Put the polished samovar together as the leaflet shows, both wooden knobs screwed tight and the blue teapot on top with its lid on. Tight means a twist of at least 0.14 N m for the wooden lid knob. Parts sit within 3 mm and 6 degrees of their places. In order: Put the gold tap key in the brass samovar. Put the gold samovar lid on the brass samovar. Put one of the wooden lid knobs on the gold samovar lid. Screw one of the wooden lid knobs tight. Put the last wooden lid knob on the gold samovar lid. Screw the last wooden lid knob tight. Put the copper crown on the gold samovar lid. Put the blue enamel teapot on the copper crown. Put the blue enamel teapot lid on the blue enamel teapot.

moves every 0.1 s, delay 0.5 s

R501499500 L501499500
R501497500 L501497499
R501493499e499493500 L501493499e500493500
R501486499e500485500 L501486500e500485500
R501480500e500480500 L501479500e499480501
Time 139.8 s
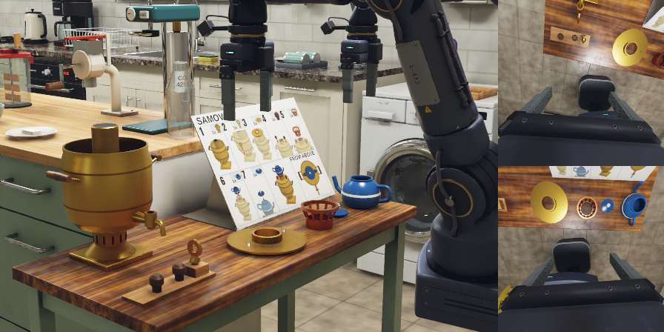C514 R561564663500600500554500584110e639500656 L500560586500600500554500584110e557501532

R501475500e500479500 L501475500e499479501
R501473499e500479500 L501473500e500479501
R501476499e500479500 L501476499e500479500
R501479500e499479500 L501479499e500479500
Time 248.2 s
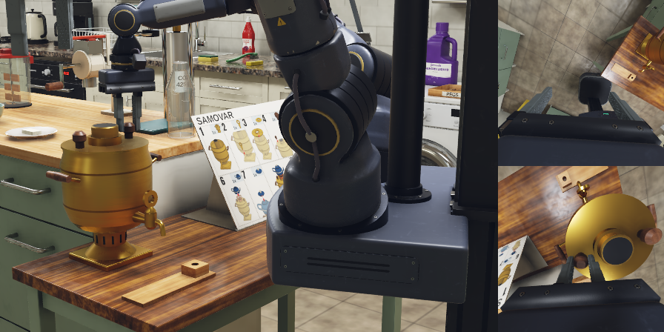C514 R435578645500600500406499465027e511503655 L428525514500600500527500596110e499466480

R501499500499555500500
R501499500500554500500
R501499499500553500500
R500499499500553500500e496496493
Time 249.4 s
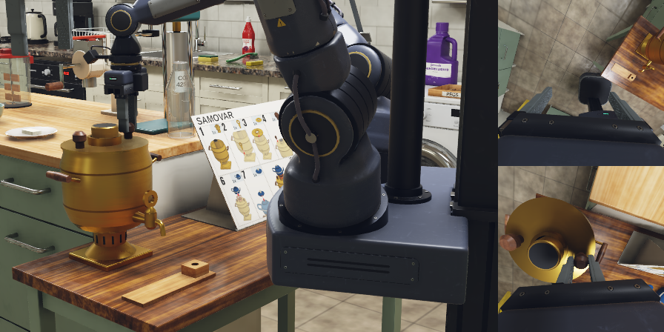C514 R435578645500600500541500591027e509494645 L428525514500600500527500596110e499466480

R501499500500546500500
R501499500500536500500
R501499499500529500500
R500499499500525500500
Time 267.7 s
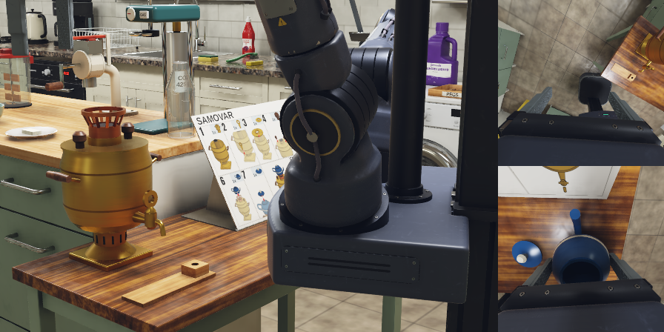C514 R574639730500600500555500583106e582528672 L429525514500600500527500596110e499466480

R500484499500501500500
R498473498
R489461493500504500500
R480454487500507501500
R471452482500509501500
R464455478500511500500
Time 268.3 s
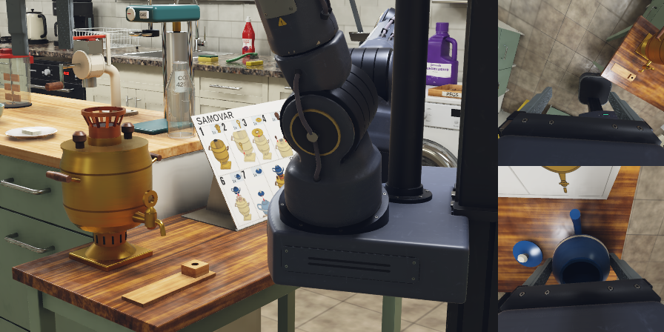C514 R574638730500600500555500583106e582527672 L429525514500600500527500596110e499466480

R460460476499512500500
R457462474499513500500
R456464473500514500500
R454466472500515501500e482471481
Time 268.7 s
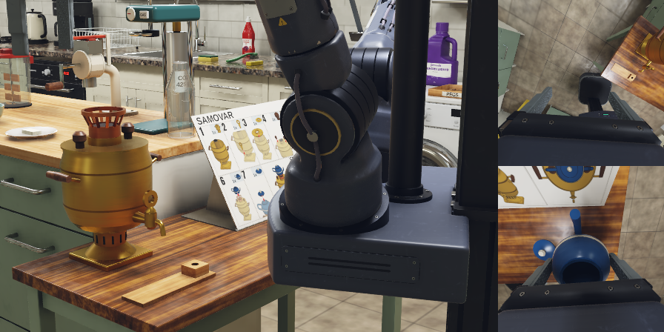C514 R567621727500600500562500579106e578508667 L429525514500600500527500596110e499466480

R454468471500516501500e483475482
R455470471499516500500e482478483
R453471470499516500500
R453472469500517500500
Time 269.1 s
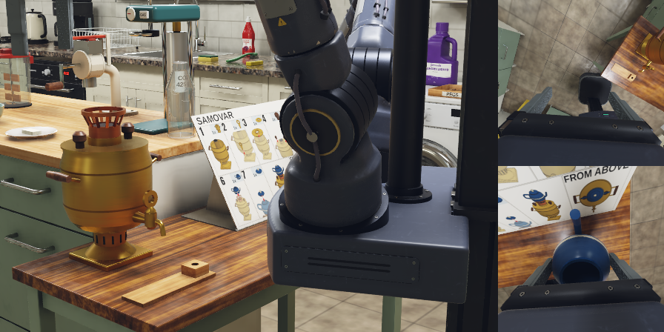C514 R552606718500600500574500568106e571496662 L428525514500600500527500596110e499466480

R454473470500517501500
R453473469500518501500
R452474468500518501500
R454475469500518500500
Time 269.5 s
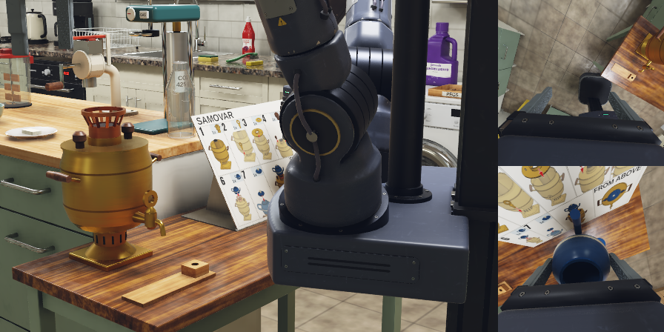C514 R532593706500600500587500549106e563484654 L429525514500600500527500596110e499466480

R454476469499518500500
R454476469500518501500
R453477468500517501500e485501499
R454478468500517500500e482504502
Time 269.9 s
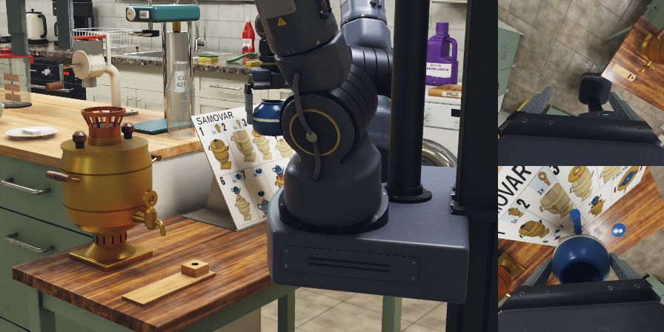C514 R511581693500600500597500524106e556477646 L429525514500600500527500596110e499466480

R452478466500517500500
R452478466500517501500
R453479466500516501500
R453480466500515501500
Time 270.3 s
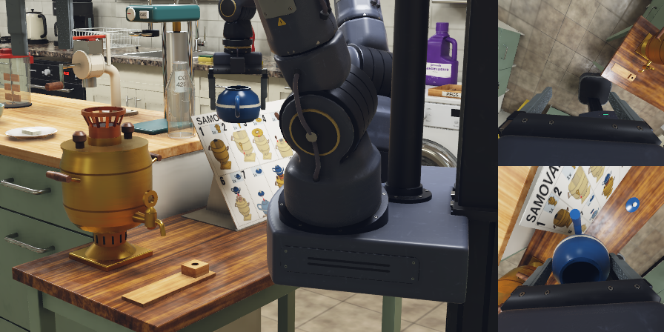C514 R491571679500600500600500497106e549475643 L428525514500600500527500596110e499466480

R452481466500515501500
R453482466500514500500
R452483465500513500500
R452486464500512501500
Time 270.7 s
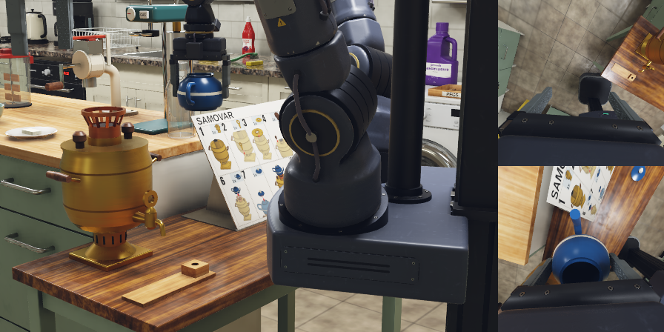C514 R470562665500600501596500472106e540476643 L428525514500600500527500596110e499466480

R456491466500510501500e459517488
R460497469500508501500
R471506478500505501500
R482512485500503500500
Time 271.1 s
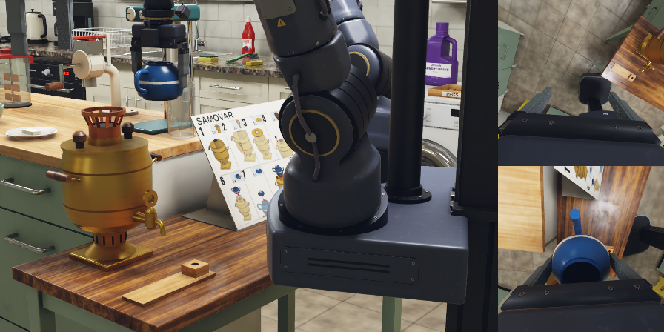C514 R449554651501600501587500451106e525479641 L428525514500600500527500596110e499466480

R493509494
hold
R502499500
hold
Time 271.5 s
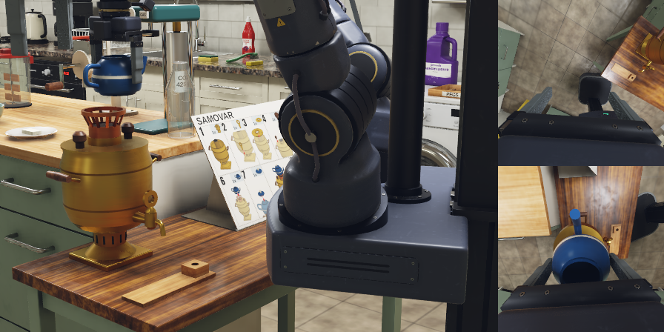C514 R429550636500600501578500438106e508486635 L428525514500600500527500596110e499466480

hold
hold
hold
R502499500
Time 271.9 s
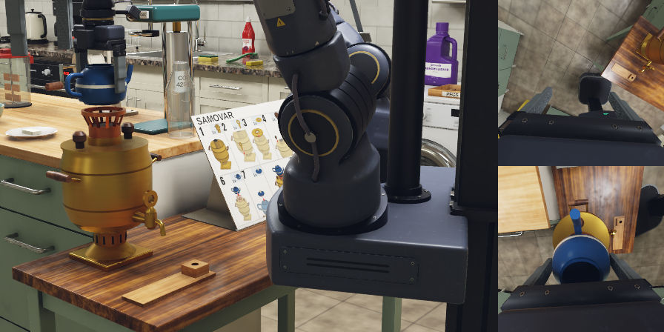C514 R424554632501600501577500436106e502489633 L428525514500600500527500596110e499466480

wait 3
R501500500
R501502500
R502503500
R502503500499500500500
R501503500
R501503500
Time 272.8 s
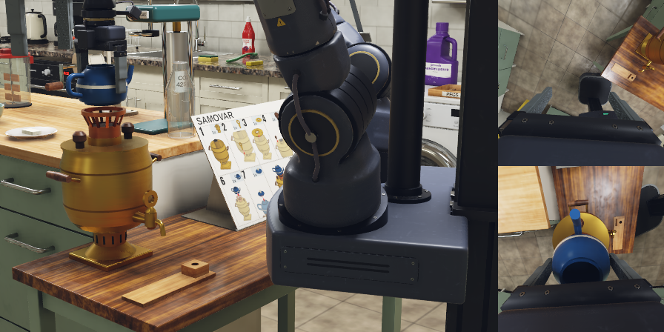C514 R424555632500600501577500436106e503489633 L428525514500600500527500596110e499466480

R501503500
R502503500
R502504499
R501504499
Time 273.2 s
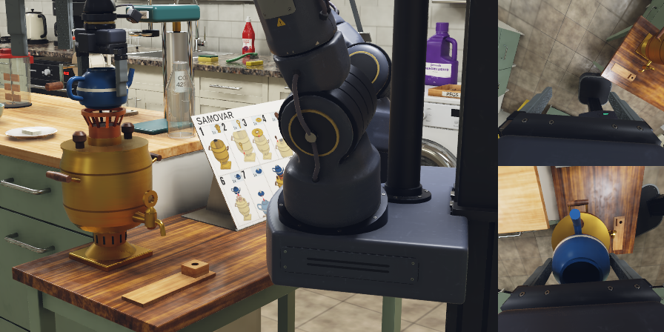C514 R425556633501600500577499436106e503490633 L428525514500600500527500596110e499466480

R501502500
R501500500
hold
hold
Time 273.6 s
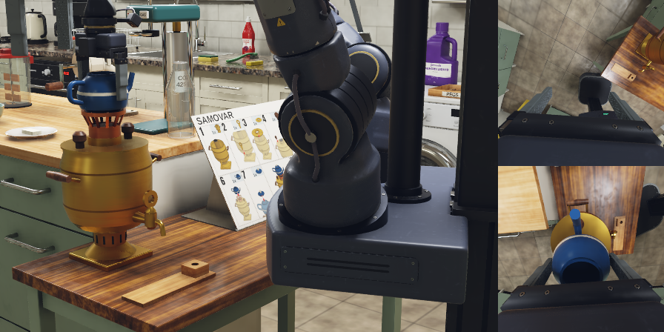C514 R425559633501600500577499436106e502490634 L428525514500600500527500596110e499466480

R501500500500500501510
hold
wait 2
R501492500
R501478500
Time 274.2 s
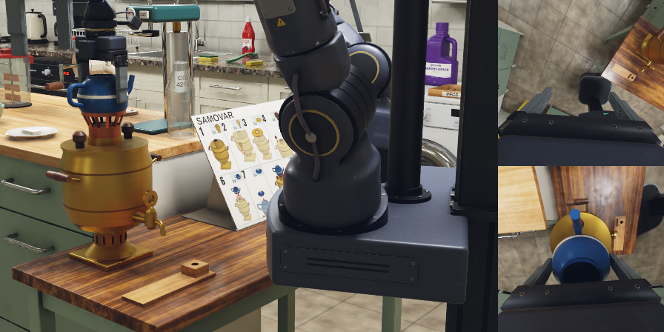C514 R425560633501600500577499436106e502490634 L428525514500600500527500596110e499466480

R507471505
R518472514
R530485526
R540504534e533488518
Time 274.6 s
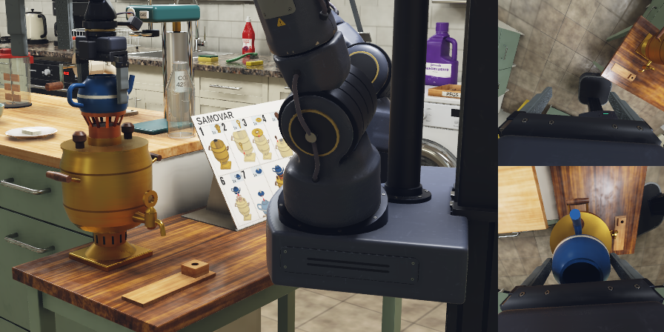C514 R424560633500600499577500436110e502490634 L428525514500600500527500596110e499466480

R546516538e538490520
R546521536
R546523534
R547525533
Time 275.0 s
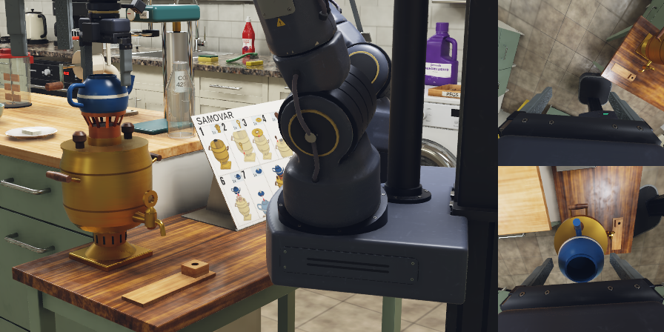C514 R428550636500600500577500436110e507486634 L428525514500600500527500596110e499466480

R548526532
R548527531
R548527530
R548528529
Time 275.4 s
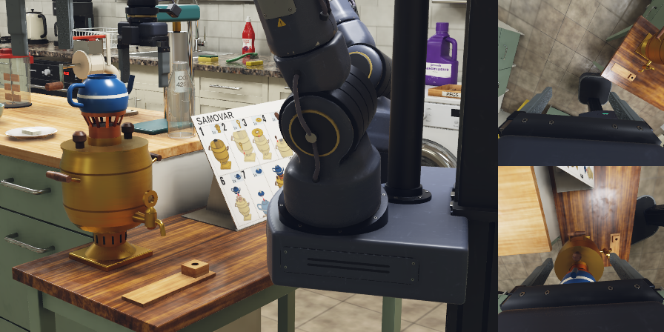C514 R446555651500600499577500436110e523481641 L429525514500600500527500596110e499466480

R548529529
R548529528e518503508
R549529527501500500500e517504509
R549530526e515505509
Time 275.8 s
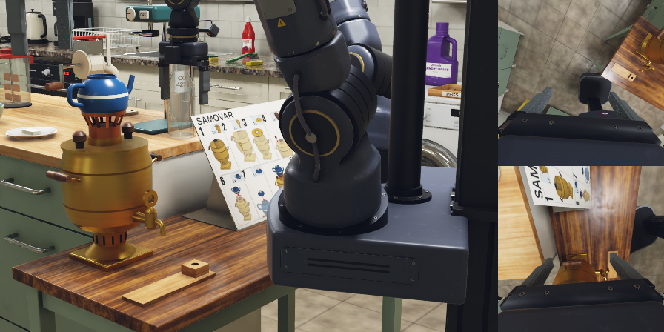C514 R466567665500600499577500436110e536478644 L428525514500600500527500596110e499466480

R548530524e513508511
R550532524
R550532523
R548532522
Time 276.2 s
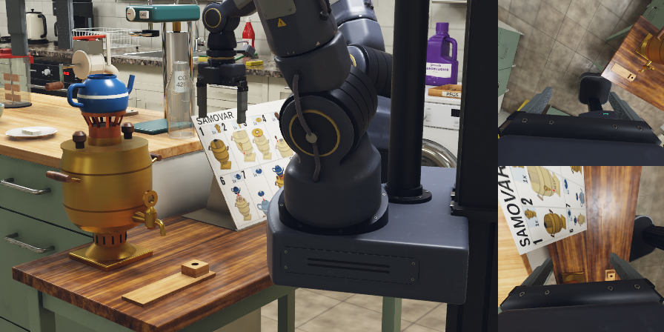C514 R486580678500600499577500436110e544478646 L428525514500600500527500596110e499466480

R549532521
R549533520
R548533519
R549536518
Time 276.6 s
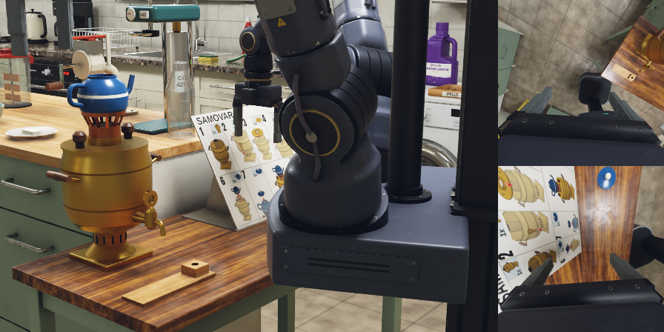C514 R508593690500600500577500436110e551481651 L428525514500600500527500596110e499466480

R545535516e522528518
R542534514
R536531510
R524527506
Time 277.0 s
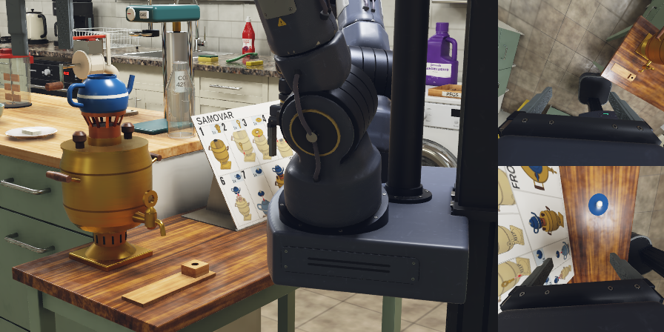C514 R528608699499600500577500436110e556488658 L429525514500600500527500596110e499466480

R514519503
R505507501
R502500499
hold
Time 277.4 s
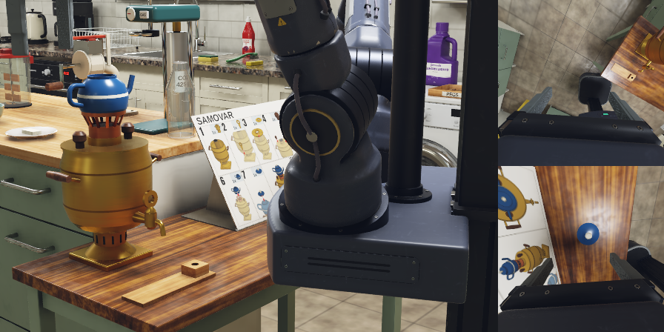C514 R548624707499600499577500436110e566501666 L429525514500600500527500596110e499466480

hold
hold
hold
R500498498
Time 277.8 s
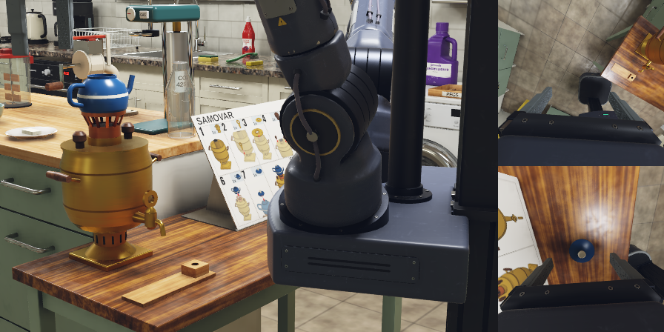C514 R555633709499600500577500436110e569508669 L428525514500600500527500596110e499466480

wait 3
R501509498500500500460
R501518498500499500460
R501520499500499500460
R501515500
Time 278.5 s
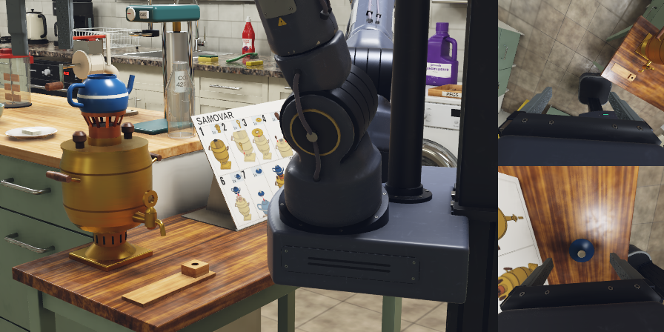C514 R555632709500600500577500436110e569507669 L428525514500600500527500596110e499466480

R500508499500500500460
R500501499501500500460
R500499499501500500460
R501499499500500500471
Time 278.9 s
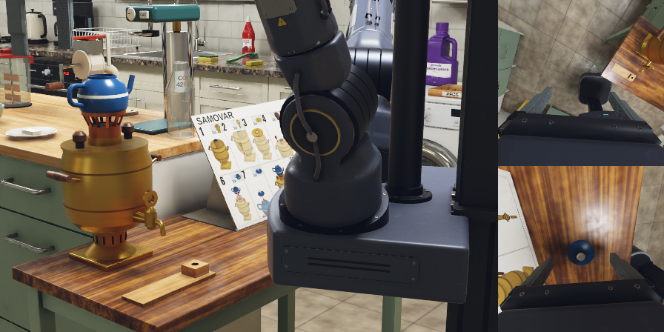C514 R555637709500600500577500437110e568510671 L428525514500600500527500596110e499466480

hold
hold
hold
R500499499500500500464
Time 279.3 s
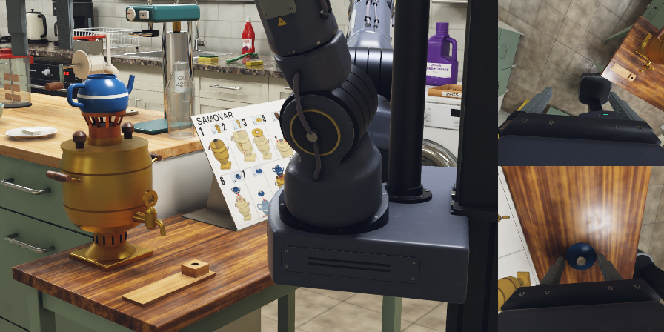C514 R555641709500600500577500437058e568514672 L428525514500600500527500596110e499466480

hold
hold
hold
R500491499
R500478498
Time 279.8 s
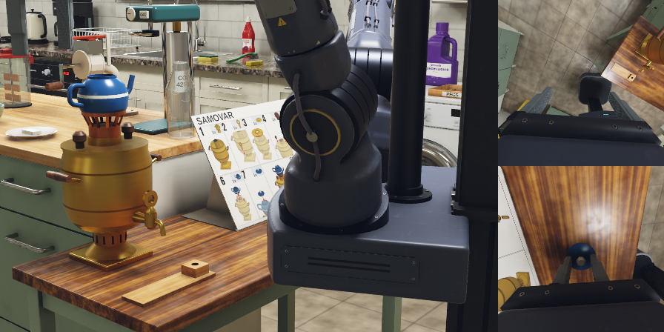C514 R555641709500600500577500437036e568514672 L428525514500600500527500596110e499466480

R497464495e502472487
R493452491e501463481
R487447486e496458476
R480445480e492456472
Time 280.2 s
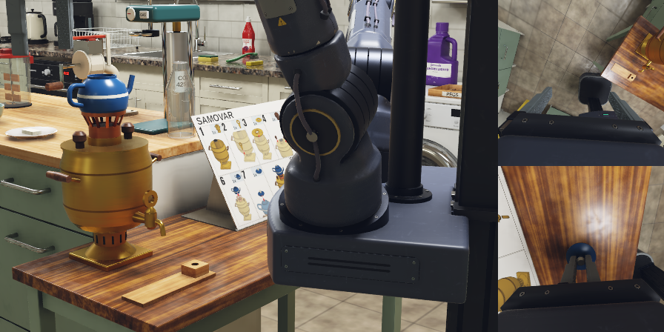C514 R555641709500600499577500437016e568514672 L428525514500600500527500596110e499466480

R475448475
R471452473
R468455471
R466458471
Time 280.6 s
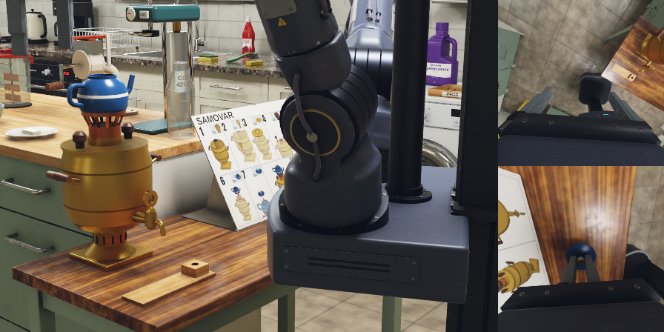C514 R554627707500600500577500437016e568502667 L429525514500600500527500596110e499466480

R463459470
R463462470
R460463469
R458464469
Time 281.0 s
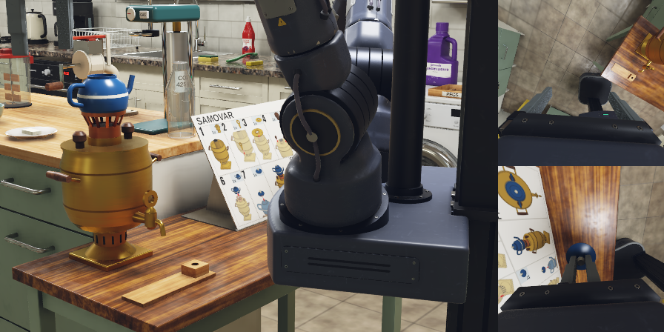C514 R543604697500600500577500437016e564484654 L428525514500600500527500596110e499466480

R458466470
R456466470
R456468471
R456469472
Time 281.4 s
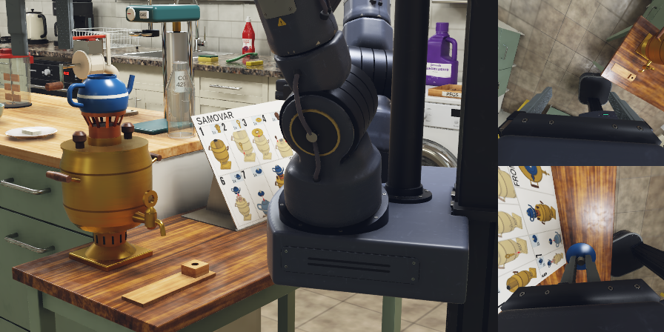C514 R527587685500600500577500437016e560473640 L428525514500600500527500596110e499466480

R454469472
R454471473
R452471473e484508516
R452472474
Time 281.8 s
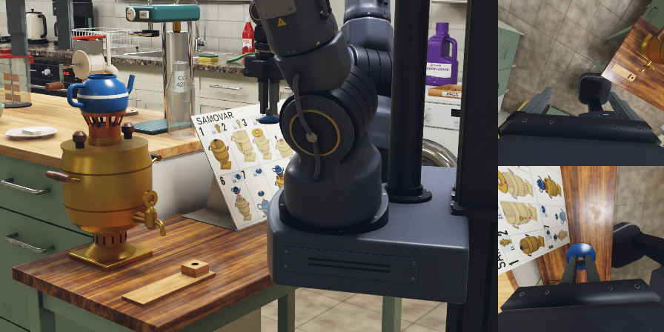C514 R506570670500600500577500437016e558468631 L428525514500600500527500596110e499466480

R451472474
R451474475
R450474476
R449475476
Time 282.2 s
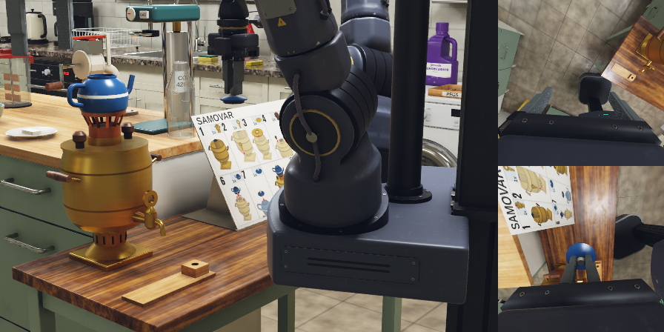C514 R488559659500600500577500437016e555468633 L428525514500600500527500596110e499466480

R448477477
R447480479
R447483480e444524491
R449489482e445526486
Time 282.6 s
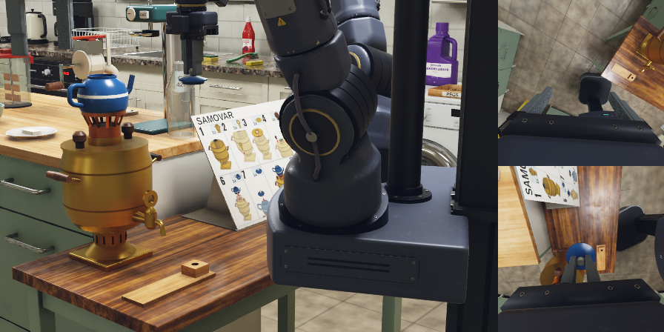C514 R464545647500600500577499437016e539475641 L428525514500600500527500596110e499466480

R459499487e455523484
R472510491e469518488
R486513496e484512495
R495507499e494505499
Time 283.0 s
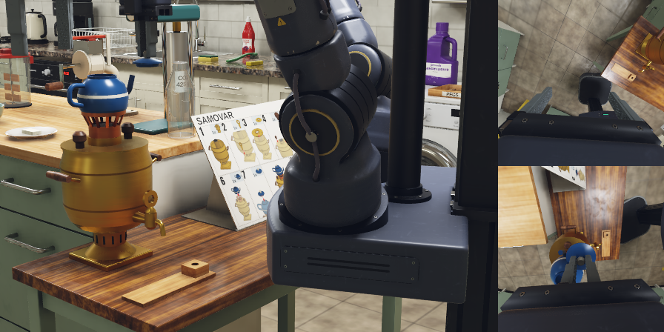C514 R444537639501600500577499437016e522480640 L428525514500600500527500596110e499466480

hold
hold
hold
hold
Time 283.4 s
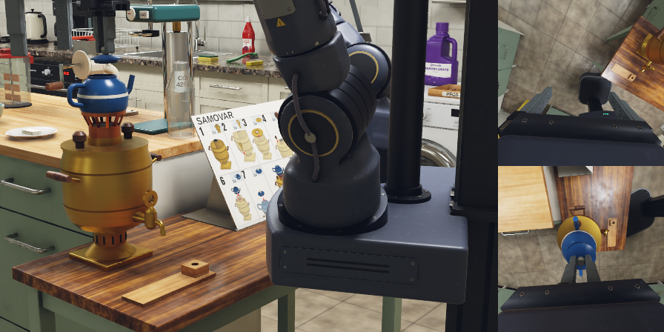C514 R426536632501600500577499437016e503490634 L428525514500600500527500596110e499466480

hold
R502500501
hold
hold
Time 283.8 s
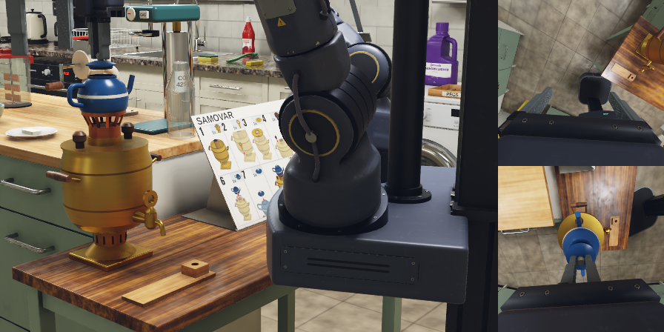C514 R424538632500600500577500437016e502491634 L428525514500600500527500596110e499466480

hold
R502500500
R502502500
R501503500
R501504499
R501505499
R502504500
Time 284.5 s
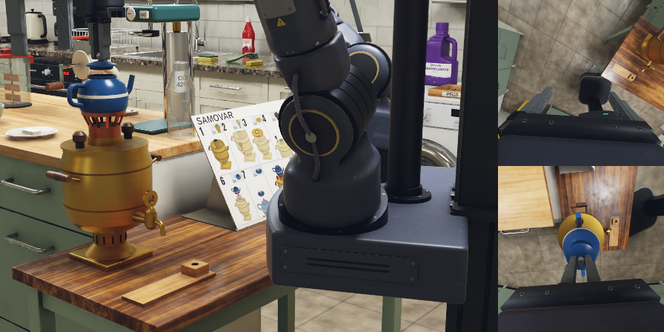C514 R424539632500600500577500437016e502491634 L428525514500600500527500596110e499466480

R502504500
R501504500
R501504499
R501504499
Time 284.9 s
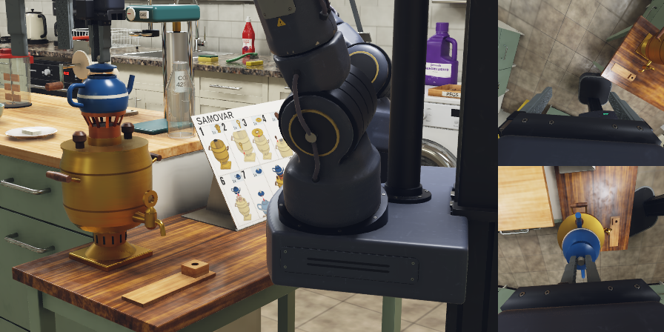C514 R424540632500600500577500437016e502491635 L428525514500600500527500596110e499466480

R501503500
hold
hold
hold
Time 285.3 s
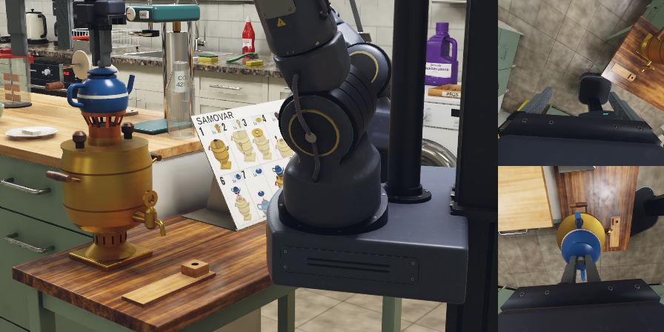C514 R424542633500600500577500437016e503491635 L428525514500600500527500596110e499466480

R501501500500500500529
hold
hold
hold
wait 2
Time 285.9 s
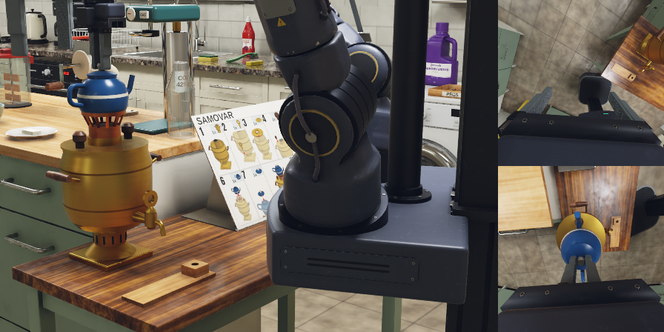C514 R424544632500600500577500437016e503491636 L428525514500600500527500596110e499466480

R502492500
R502480500
R508473504
R519473512
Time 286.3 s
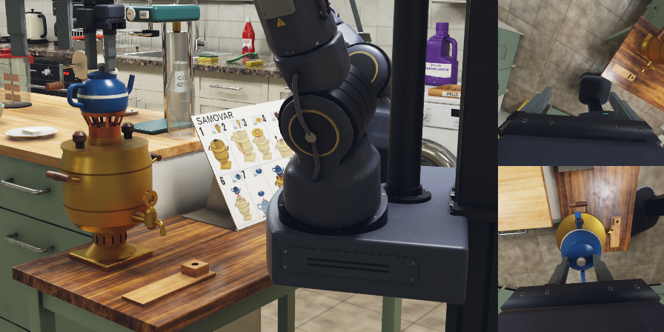C514 R424544632500600500577500437045e502491636 L428525514500600500527500596110e499466480

R529481522
R536490527e533487517
R539496529e537488518
R540498530
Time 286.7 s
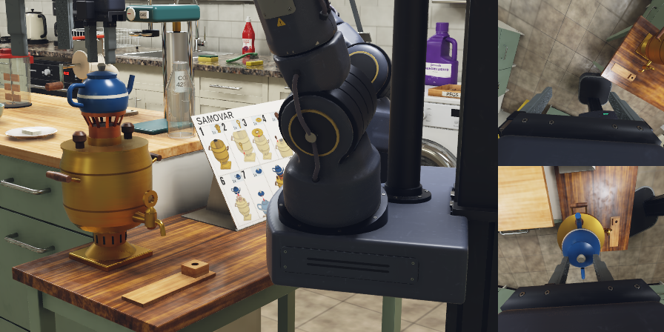C514 R425539633500600500577500437045e503491635 L428525514500600500527500596110e499466480

R538498528
R535498525
R531498522
R525498518
